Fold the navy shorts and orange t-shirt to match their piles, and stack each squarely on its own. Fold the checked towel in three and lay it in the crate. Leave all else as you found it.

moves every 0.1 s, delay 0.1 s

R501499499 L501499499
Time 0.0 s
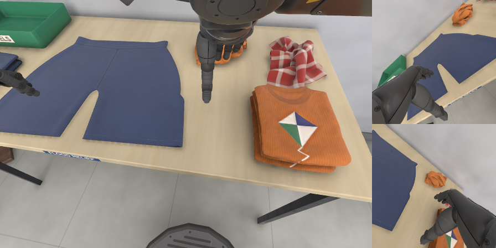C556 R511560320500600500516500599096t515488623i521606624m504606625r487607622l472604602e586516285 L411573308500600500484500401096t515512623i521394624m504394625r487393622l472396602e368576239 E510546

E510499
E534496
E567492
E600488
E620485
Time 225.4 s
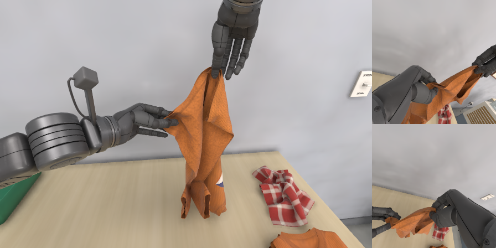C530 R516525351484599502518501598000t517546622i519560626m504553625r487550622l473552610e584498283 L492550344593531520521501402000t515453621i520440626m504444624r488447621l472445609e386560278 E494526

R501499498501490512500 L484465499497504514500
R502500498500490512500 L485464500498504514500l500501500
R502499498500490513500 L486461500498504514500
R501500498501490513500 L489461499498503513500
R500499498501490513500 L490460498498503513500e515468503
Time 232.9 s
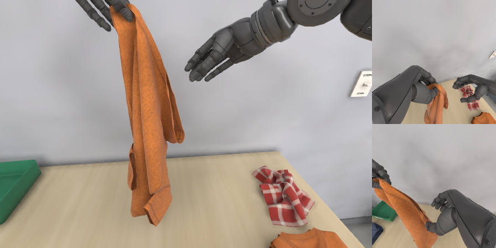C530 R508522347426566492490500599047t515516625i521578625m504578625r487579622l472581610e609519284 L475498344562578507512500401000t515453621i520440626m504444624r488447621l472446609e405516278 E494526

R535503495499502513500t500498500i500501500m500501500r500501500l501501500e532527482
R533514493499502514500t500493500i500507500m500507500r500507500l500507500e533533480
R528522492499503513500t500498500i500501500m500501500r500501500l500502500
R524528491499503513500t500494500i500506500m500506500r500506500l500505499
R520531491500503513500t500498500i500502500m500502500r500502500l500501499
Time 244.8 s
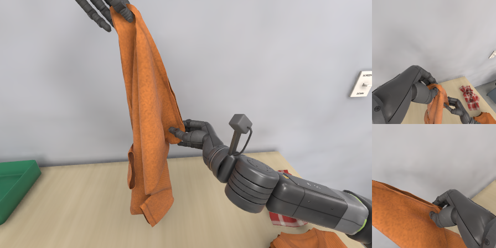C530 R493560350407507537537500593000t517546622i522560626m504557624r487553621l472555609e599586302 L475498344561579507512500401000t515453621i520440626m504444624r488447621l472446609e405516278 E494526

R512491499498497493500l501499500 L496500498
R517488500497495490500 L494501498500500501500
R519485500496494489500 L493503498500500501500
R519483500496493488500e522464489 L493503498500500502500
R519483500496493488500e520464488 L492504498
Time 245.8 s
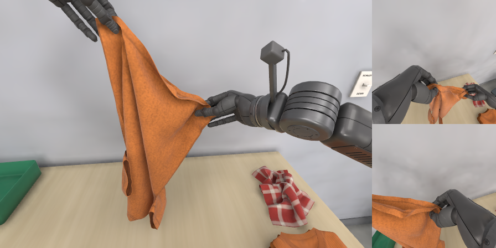C530 R509548350412545517519500598000t517546622i522560626m504557624r487553621l473554609e615560295 L468503343557582506512500401000t515453621i520440626m504444624r488447621l472446609e400518276 E494526

R514478499498494487500 L491510498500500504500
R513477500498493487500 L490510498500500504500
R511477500499493487500 L490510498500500503500
R508477499499494487500 L491509498499500503500
R506477498499495487500 L492508498499500504500
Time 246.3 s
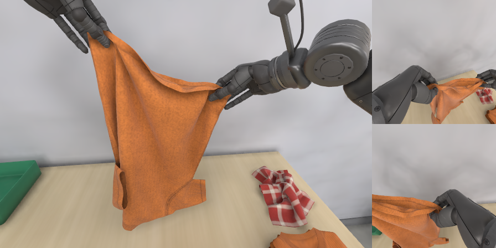C530 R517537351424565506507500600000t517546622i522560626m504557624r487553621l473554609e613550295 L463509342552585506512500401000t515453621i520440626m504444624r488447621l472446609e396520275 E494526

R504477498499495486500 L493507497500500504500
R502476498500495486500 L494506497500500505500
R501477498500495487500 L493505498499500505500
R501476498500495487500 L494505498499500505500
R501476498501495486500e480472503 L494505498500500505500
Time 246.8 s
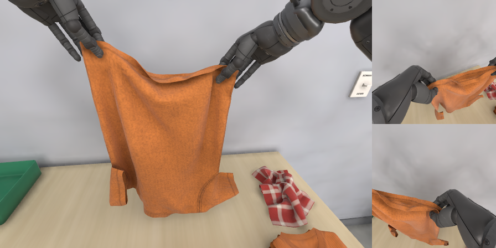C530 R519526350442581499498500600000t517546622i522560626m504557624r487553621l473554609e605538299 L459513342545589505512500401000t515453621i520440626m504444624r488447621l472446609e395521274 E494526

R499477498501495487500 L495504498500500505500
R499480498501496488500 L495503498500500504500
R499484498500497491500 L497501498500500503500
R500487498500498493500 L498501498500500502500
R500491498500499496500 L500500499500500502500
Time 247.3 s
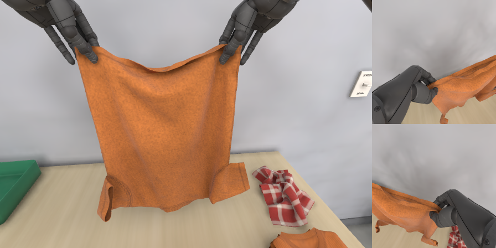C530 R520517349460592495490501600000t517546622i522560626m504556624r487553621l473555609e595526300 L457515341538592505512500401000t515453621i520440626m504444624r488447621l472446609e395521273 E494526

L500500499
hold
hold
hold
hold
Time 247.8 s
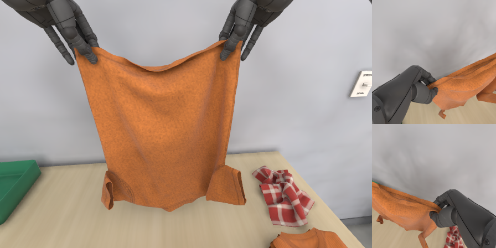C530 R520515349462593495490501599000t517546622i522560626m504556624r487553621l473554609e593524300 L456516341537593505512500401000t515453621i520440626m504444624r488447621l472446609e395521273 E494526

hold
hold
hold
hold
hold
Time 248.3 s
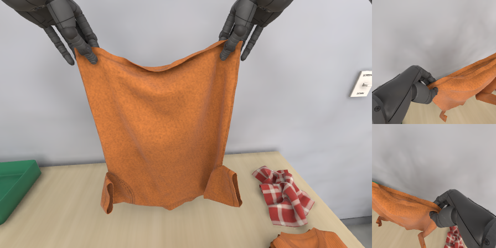C530 R520515349462593495490501599000t517546622i522560626m504556624r487553621l473554609e593524300 L456516341537593505512500401000t515453621i520440626m504444624r488447621l472446609e395521273 E494526

hold
hold
hold
hold
hold
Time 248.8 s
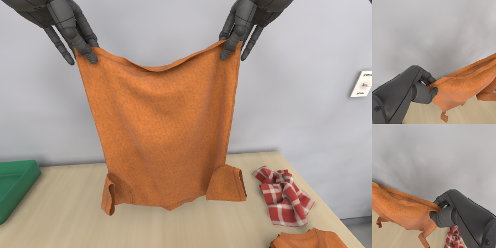C530 R520515349462593495490501599000t517546622i522560626m504556624r488553621l473554609e593524300 L456516341537593505512500401000t515453621i520440626m504444624r488447621l472446609e395521273 E494526

hold
hold
hold
hold
hold
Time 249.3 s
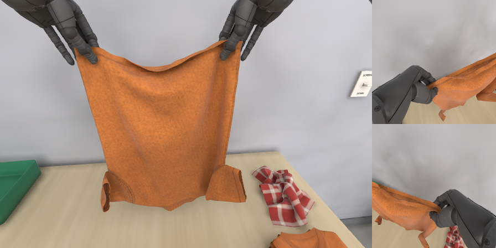C530 R520515349462593495490501599000t517546622i522560626m504556624r487553621l473554609e593524300 L456516341537593505512500401000t515453621i520440626m504444624r488447621l472446609e395521273 E494526

hold
hold
hold
hold
hold
